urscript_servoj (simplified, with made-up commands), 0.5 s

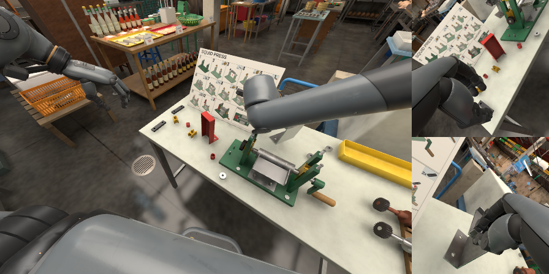R joints 122 51 -118 124 74 -94 136, 549 -154 966, 11 -30 -95, 65 -70 30, 0, tips 17 42 123, 24 55 125, 6 54 125, -14 43 56. L joints -40 86 63 121 122 -79 -29, 401 389 1040, 0 0 -100, -64 77 0, 32, tips 16 -22 123, 26 -71 125, 6 -71 125, -15 -71 121. Torso joints 560. Base. Head 14 50. Camera 125 19 1310, 62 16 -77, 25 -97 0
right: servoj([2.1321, 0.8869, -2.0628, 2.1604, 1.2984, -1.6480, 2.3693])
right: rq_move(255)
right: set_thumb([0.017, 0.042, 0.123])
right: set_index([0.024, 0.055, 0.125])
right: set_middle([0.006, 0.054, 0.125])
right: set_ring([-0.014, 0.043, 0.056])
left: servoj([-0.7021, 1.4978, 1.1023, 2.1096, 2.1302, -1.3731, -0.5014])
left: rq_move(169)
left: set_thumb([0.016, -0.022, 0.123])
left: set_index([0.026, -0.071, 0.125])
left: set_middle([0.006, -0.071, 0.125])
left: set_ring([-0.015, -0.071, 0.121])
set_torso([0.560])
set_base([0.000, 0.000, 0.0000])
set_head([0.2503, 0.8754])

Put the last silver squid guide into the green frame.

right: servoj([2.1131, 0.7182, -2.0112, 1.9374, 1.6190, -1.8055, 2.5453])
right: set_thumb([0.024, 0.080, 0.100])
right: set_index([0.022, 0.032, 0.113])
right: set_middle([0.006, 0.032, 0.110])
right: set_ring([-0.013, 0.043, 0.056])
left: servoj([-0.7022, 1.4963, 1.1023, 2.1083, 2.1311, -1.3742, -0.5034])
left: rq_move(168)
left: set_thumb([0.016, -0.023, 0.123])
left: set_index([0.026, -0.072, 0.125])
set_base([0.000, 0.000, -0.0002])
